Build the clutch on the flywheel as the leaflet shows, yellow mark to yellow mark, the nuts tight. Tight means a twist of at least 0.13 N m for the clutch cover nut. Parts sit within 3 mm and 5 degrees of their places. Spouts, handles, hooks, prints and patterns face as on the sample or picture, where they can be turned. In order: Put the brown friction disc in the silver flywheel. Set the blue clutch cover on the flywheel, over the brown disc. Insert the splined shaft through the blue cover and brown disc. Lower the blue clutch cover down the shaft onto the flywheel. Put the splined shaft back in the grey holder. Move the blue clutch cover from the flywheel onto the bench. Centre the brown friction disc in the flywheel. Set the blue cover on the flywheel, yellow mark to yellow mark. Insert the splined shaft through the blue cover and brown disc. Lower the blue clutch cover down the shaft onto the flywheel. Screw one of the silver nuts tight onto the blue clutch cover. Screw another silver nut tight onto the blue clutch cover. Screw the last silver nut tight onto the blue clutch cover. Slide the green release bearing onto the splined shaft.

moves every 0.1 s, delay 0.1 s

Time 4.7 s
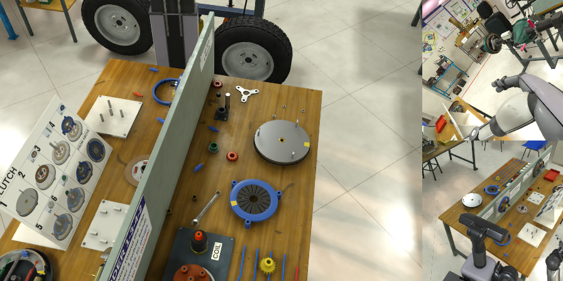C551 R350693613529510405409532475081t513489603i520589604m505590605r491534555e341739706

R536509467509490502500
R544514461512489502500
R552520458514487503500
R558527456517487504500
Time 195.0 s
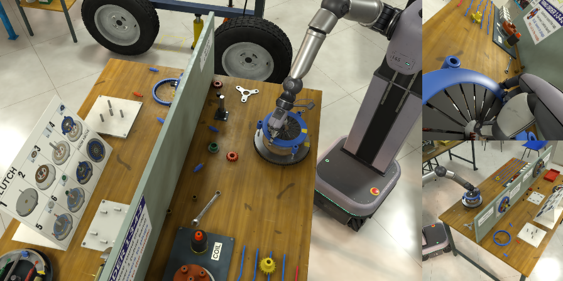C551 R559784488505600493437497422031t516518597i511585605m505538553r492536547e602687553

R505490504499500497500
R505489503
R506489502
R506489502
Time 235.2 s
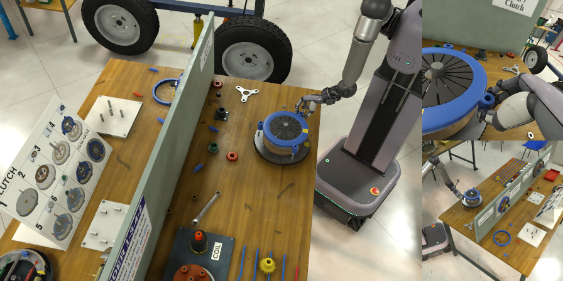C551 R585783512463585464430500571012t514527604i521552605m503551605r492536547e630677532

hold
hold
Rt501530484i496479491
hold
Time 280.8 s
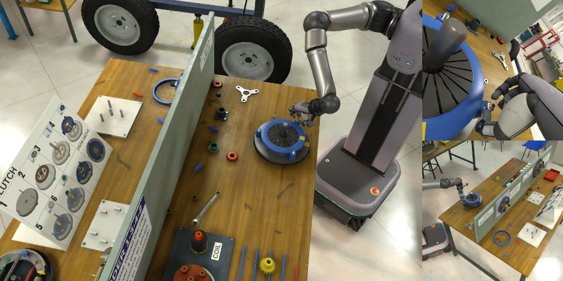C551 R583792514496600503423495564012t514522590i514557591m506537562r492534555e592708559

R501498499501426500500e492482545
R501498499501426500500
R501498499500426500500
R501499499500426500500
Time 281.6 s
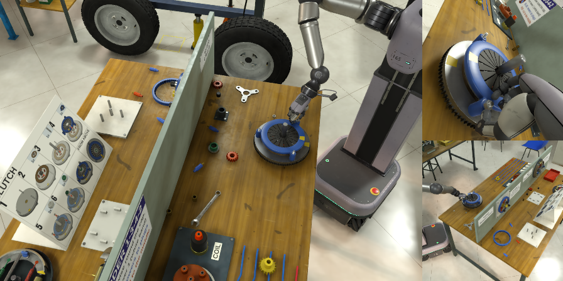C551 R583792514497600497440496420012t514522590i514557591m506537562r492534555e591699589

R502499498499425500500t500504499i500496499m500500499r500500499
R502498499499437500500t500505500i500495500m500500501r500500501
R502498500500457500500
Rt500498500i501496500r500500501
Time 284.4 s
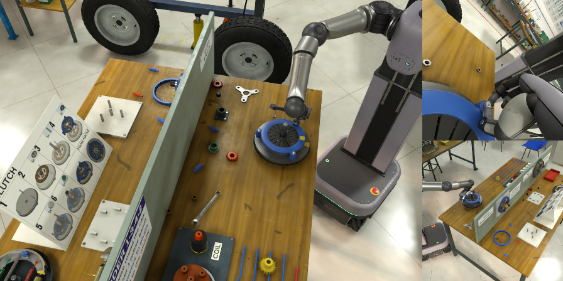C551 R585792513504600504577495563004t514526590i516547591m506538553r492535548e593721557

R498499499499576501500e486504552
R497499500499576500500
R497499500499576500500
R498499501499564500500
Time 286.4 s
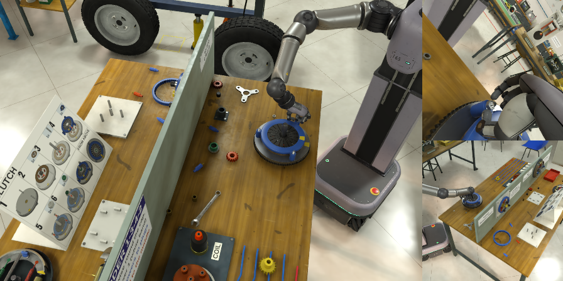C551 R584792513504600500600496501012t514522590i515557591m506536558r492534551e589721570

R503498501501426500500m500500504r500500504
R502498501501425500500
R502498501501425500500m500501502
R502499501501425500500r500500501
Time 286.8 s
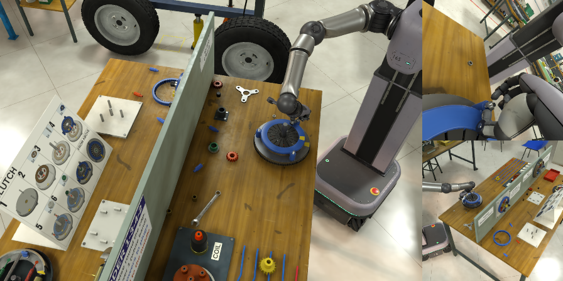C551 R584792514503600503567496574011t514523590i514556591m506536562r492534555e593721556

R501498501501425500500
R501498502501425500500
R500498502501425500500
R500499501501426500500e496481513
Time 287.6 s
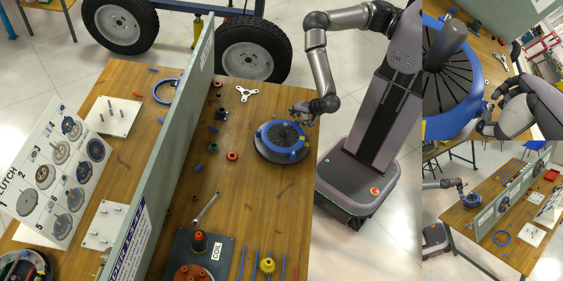C551 R583792514496600503422495562012t514523590i514556591m506537562r492534556e592708560

R501499500501425500500
R501499499501425500500
R501499499501425500500e496488559
R502499499500425500500
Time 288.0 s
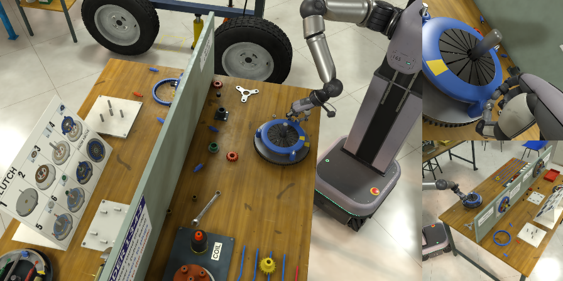C551 R582792514495600500401495485012t514522590i514556591m506537562r492534556e590702574

R502499499500425500500
R502499498500425500500
R502499498500425500500
R502499498499425500500t500501500i500499500
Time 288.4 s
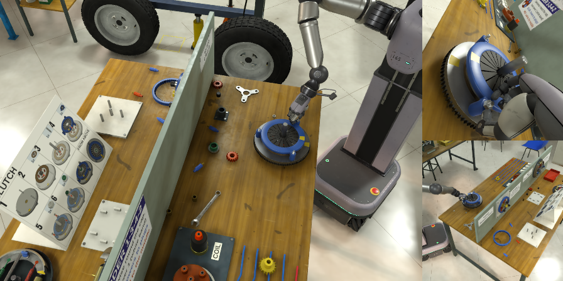C551 R583792514497600497444496417012t514522590i514556591m506537562r492534556e591699589

R502498498499425500500t501504499i501496499m500500499r500500499
R502498500499436500500t501504500i501495500m499500500r499500500
R502498501500456499500t500504501r499500500
Ri500497501r500500501
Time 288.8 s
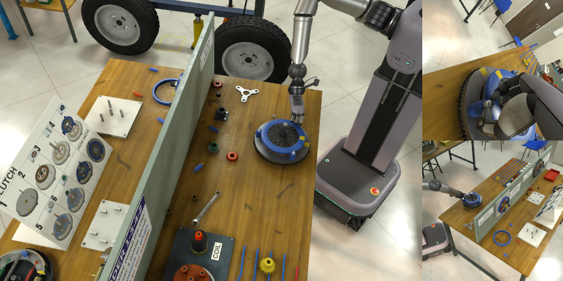C551 R583792513500600495512495401006t515526590i515552591m505537562r491534555e593693584

R502499500500495499500
R502499500500514500500t500502500
R501499500500536500500t500499499i500498499
R501499500500553500500t501501498i501496498m501500499r500500498
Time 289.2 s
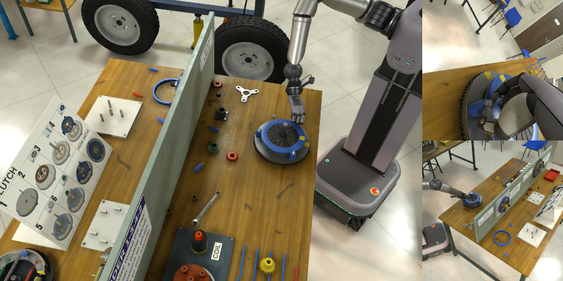C551 R583792513500600495506495400004t514527591i515551592m505537562r492534556e593693585

R501499501500564500500t501504497i501493496m501500497e495523528
R502499502500567500500t501505497r500500497
R502499503500569500500t502508497i501494498m500500497
R502499502500570500500t501507497m500500497r500500498
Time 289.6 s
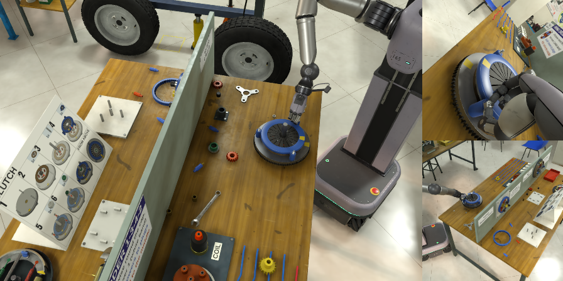C551 R583792513497600496440495420003t514527590i515548591m506537559r492534553e591700591

R502498502500570501500r500500498
R502499501500570501500t501506498m500500497r500500498
R503499500500570501500t500505498i500496498r500500498e501511443
R503499500500570501500t500504499i500497499m500500498r500500498
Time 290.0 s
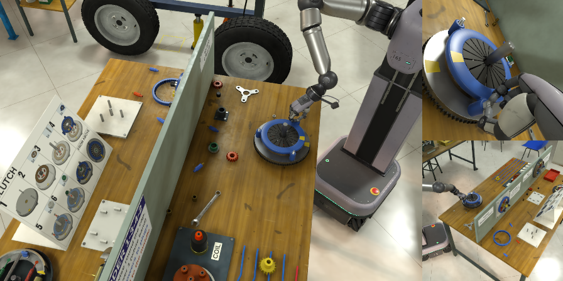C551 R583792514495600500400495494003t514527590i516548591m506537555r492534551e590703576

R503500500500570501500t500503499i500499499m500501498r500501498
R503500499500571501500t501502499m500501500
R503500499500571500500i500500499m500500501r500501500
R503500498500571500500i500501500m500499503r500500502
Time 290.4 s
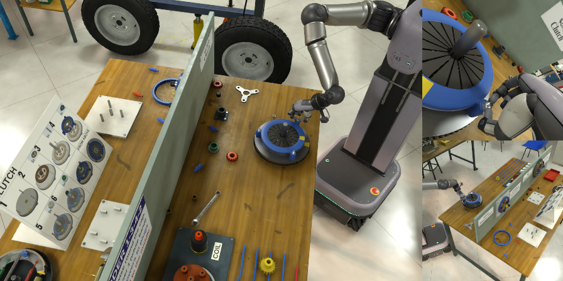C551 R583792515496600503418495558004t514526591i516548591m506538555r492535549e592708561

R502500498500570500500t501502499m500499503
R502500498500570500500t501503499i500499500
R502500498500570500500t501505498i500497499
R501500498500571500500i500496498m500501498r500501498
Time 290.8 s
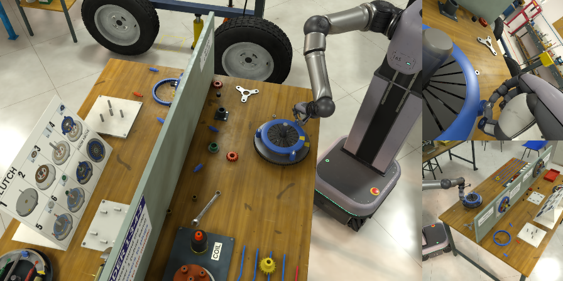C551 R584792514499600505481495598004t513526590i515548591m506537558r492535551e594715554

R501500498500571500500t502505498m500500497e501515496
R500500498500571500500i501497499
R500500498499571501500m500500499r500500499
R499500498499571501500t501504499
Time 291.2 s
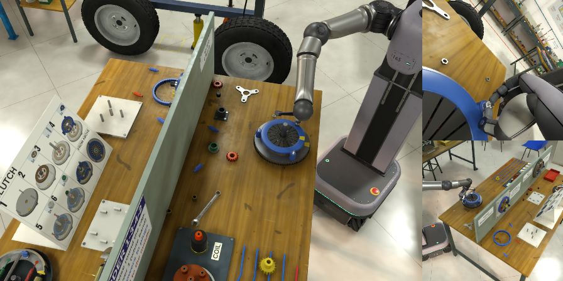C551 R585792514503600505554495584003t514526590i516548591m506537555r492536549e594719554

R499499499499571501500
R498500499500571500500i500498499m500500501r500500501
R498500500500571500500t501503499e488504552
R498500500500571500500t502502499i500499499m500500502r500499502
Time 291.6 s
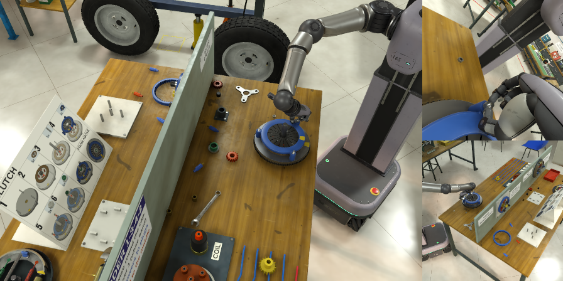C551 R584792513504600502597495523003t513527590i516548591m506537556r492535549e590721565

R498499500499571500500m500500502r500499502
R498499500499560500500m500500502r500499502
R499499500499540500500t501503499i500497499
Rt501504499i501495498r500500499
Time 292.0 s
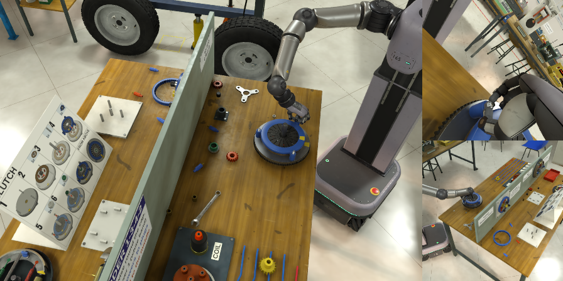C551 R584792513504600499591495458004t514527590i515550592m506537558r492534551e588720582

Ri501494497m500500498
Rr500500498
Rm500500497r500501498
Rt500503499i500496498m500500499
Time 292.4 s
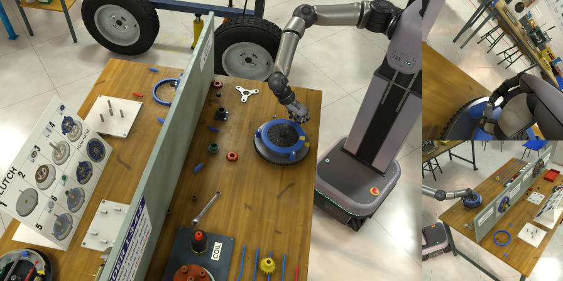C551 R584792513504600498588495452004t514527590i515549592m506537555r492535549e588720584

R500500500500501500500t500501500i500499500m500500501r500500501
R500500500500502500500t500499500i500501500
R500500499500499500500t500497500i500502500
R501500499500492500500t500496500i500504500
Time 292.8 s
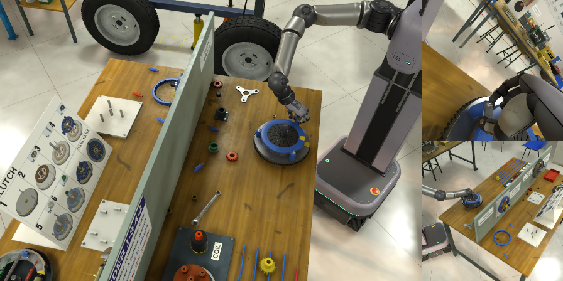C551 R584792513504600498587495452005t514526590i515551592m506537556r492535550e588720584

R501500499500473500500t500495501i500505500
R502500500500453500500t500498500
R502499500500438500500t500499500i500503500m500500503r500499502
R503499500500431500500i499502500m500500504r500499504
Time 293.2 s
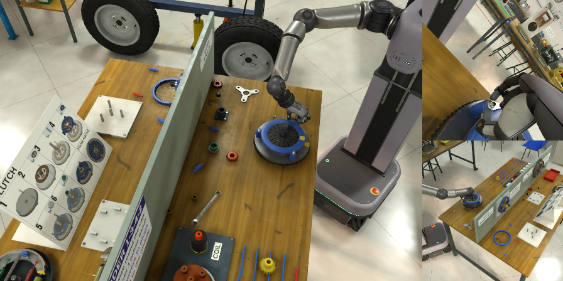C551 R584792513504600499599495490011t514523590i515556592m506537557r492534551e589721573

R503498500501429500500m500500504
R503498501501429500500m500500503r500500503
R502498501501429500500
R501498501501428500500
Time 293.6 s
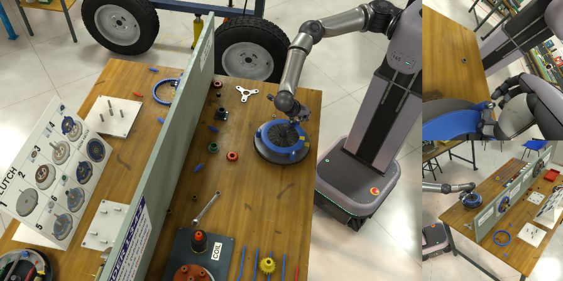C551 R584792514503600503578496562012t514523590i514557592m506537562r492534555e592721557

R501499501501428500500
R501499501501428500500
R501499501501428500500
R501499501500429500500
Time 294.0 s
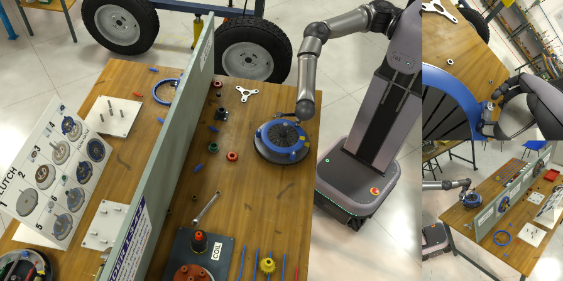C551 R584792514500600505510495599012t514523590i514557592m506537562r492534555e594717553

R500499501500429500500e496480513
R500499501501429500500
R500499501501428500500
R501498500501428500500t500501500i500499499
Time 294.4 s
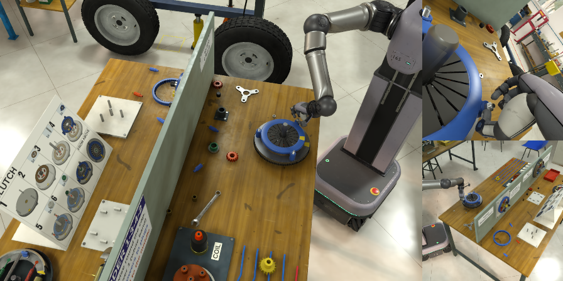C551 R583792514496600504437495578012t514523590i514557592m506537562r492534555e593710557

R501499500501428500500t500503499i500497498
R501499500500432500500t500505499i501494498m500500498r500500498
R502499500500449500500t500507498i501493498m500500497e495488533
R502499500500469500500r500500497
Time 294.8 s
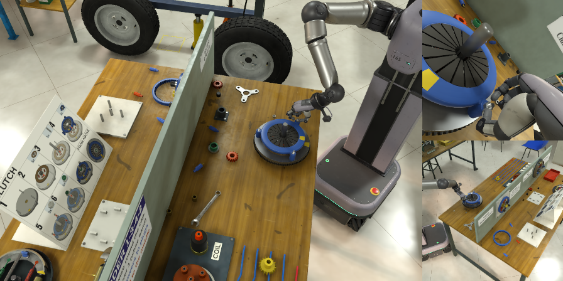C551 R583792514495600501401495515006t515526590i515552590m506537560r492534554e591704568

R501499500500488500500t501506498i501496499m500500497
R500499500500503500500i500497499m500500497r500500498
R500499500500524500500t500505498r500500498
R500500499500544500500t500506498i500496499m500500497r500500498
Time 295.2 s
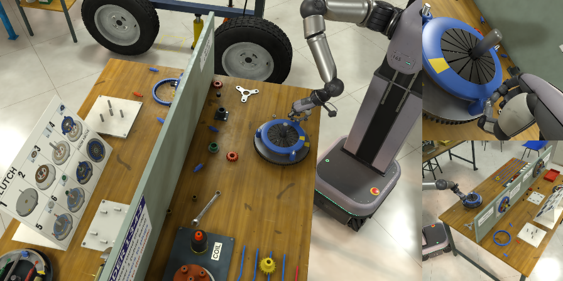C551 R583792515495600501401495510003t515528590i515549590m506537557r492534551e591703569

R501500499500558500500t500507498r500500498
R501500499500565500500t501507497i501496499m500500498r500500498e506521466
R501500499500567500500m500501498r500501498
R501501499500568500500
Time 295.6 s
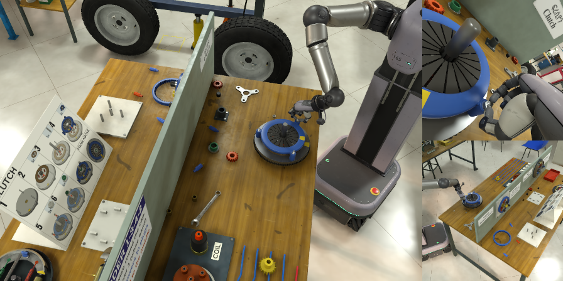C551 R584792514497600503433495574003t513527590i516549590m506537554r492534548e593708559

R501501499500568500500r500501499
R501501499501568500500r500501499
R501500499501568500500t504507497i500497498
R500500499501568500500r500501499
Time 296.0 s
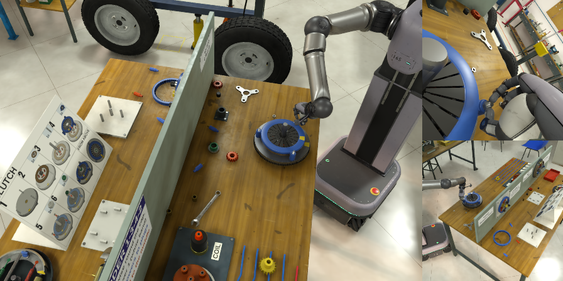C551 R585792514499600505491495599003t511527590i516549590m506538553r492535547e594715553

R499500499500569500500i500497499
R498500499500569500500t506506498
R497500500500569500500
R496500501500568500500t505506498i501496499
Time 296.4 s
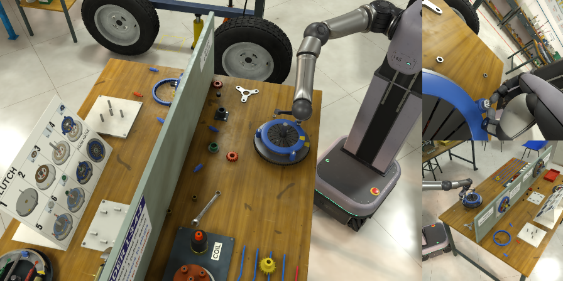C551 R585792513503600504560496580001t510529590i516548590m506538553r492536547e593720554

R495500502501568500500t505505499i501497499
R495500503501569500500t505503500i500499500
R496500503500569500500t506501500m500500501r500500501
R496499504500566499500t506499501i500500501m500499502r500499502
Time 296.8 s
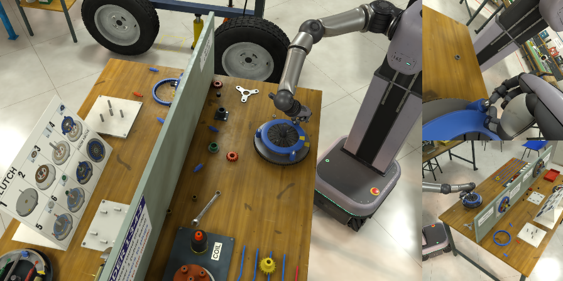C551 R585792512504600501598496520000t509533589i516547590m506538553r492536547e590721565

R496499505500548499500t506499501m500499503r500499503
R497499505500529499500i500500501m500499504r500499503
R499500505500512499500r500499503
Rm500500503r500499503
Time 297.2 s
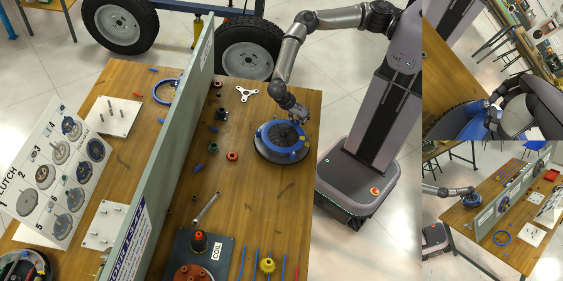C551 R584792512504600499598496479000t509533589i516548592m506537557r492535551e588720575

hold
Rm500500502r500500502
R501500505t506498501i500500499
R501499505501502500500t505495501i500503500m500500502r500500502
R500499505501503500500t504492501i499507500m499500503r500500502
Rt504491502i499507500
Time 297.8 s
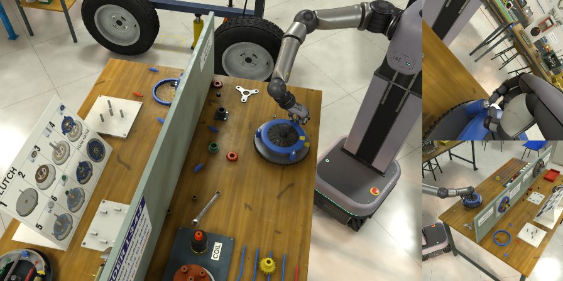C551 R584792512504600499597496477003t510529590i515551592m505536561r492534554e588720576

R501499502500500500500t505492502i499505500
R502499499500496500500t502496500
R502499498500483500500
R502499499500465500500t500500499
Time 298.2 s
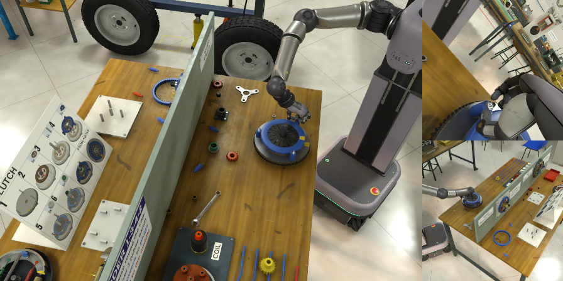C551 R584792513504600499597496478012t514522591i515556592m505536562r492534555e588720575

R502499500500449500500
R503499500500440500500
R503499500501437499500
R502499501501436499500
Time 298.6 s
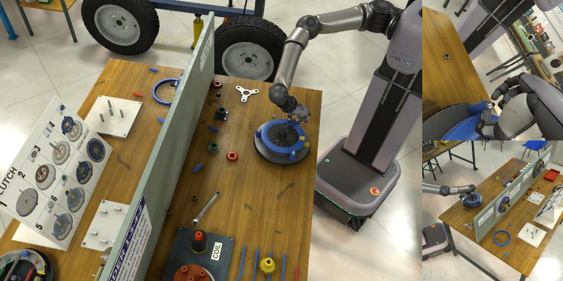C551 R584792513504600501595496530012t514522590i514556592m505536562r492534555e591721562

R502499502501435500500e510498471
R501498502500435500500
R501498501500435500500t500502500i500498500
R501498501500435500500t501506498i501494498m500500498r500500499
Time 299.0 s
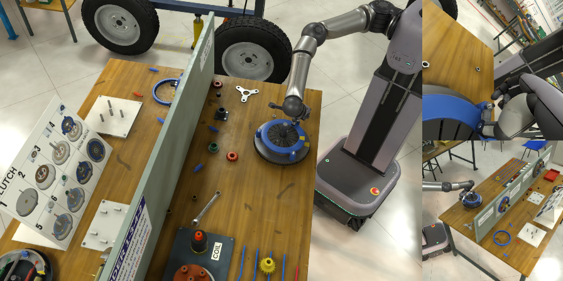C551 R584792514502600504544495589011t514522590i514556592m505536562r492534555e594719554

R501499500501445500500t500505500i500495500m501500500r500500501
R502499500501462500500i500495500
Rt499497501i500496501m500500501
R501499501500496500500t500497500i501495500
